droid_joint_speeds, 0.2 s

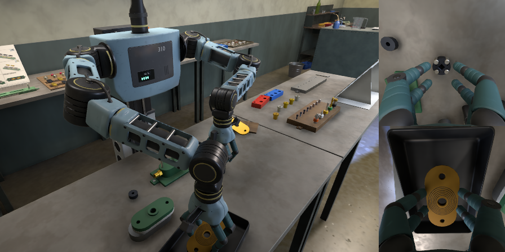R joints 88 27 -107 55 -81 74 17, 604 -230 52, 0 0 -100, -98 -18 0, 52, tips 19 -33 130, 19 35 131, -19 35 131, -19 -33 131. L joints 75 20 -88 95 -105 88 73, 442 20 63, 0 0 -100, 100 -2 0, 38, tips 19 27 130, 19 -27 131, -19 -27 131, -19 27 131. Torso joints 734. Base. Camera 834 -503 554, -63 60 -49, 70 72 -2

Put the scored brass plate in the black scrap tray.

[-0.16, -0.09, -0.01, -0.17, -0.02, -0.12, -0.07, 0.67, 0.000, 0.000, 0.000, 0.000, 0.000, 0.000, 0.000, 0.000, 0.000, 0.000, 0.000, 0.000, 0.00, 0.00, 0.00, 0.01, 0.00, 0.00, 0.00, 0.66, 0.000, 0.000, 0.000, 0.000, 0.000, 0.000, 0.000, 0.000, 0.000, 0.000, 0.000, 0.000, 0.000, 0.000, 0.000, 0.00]
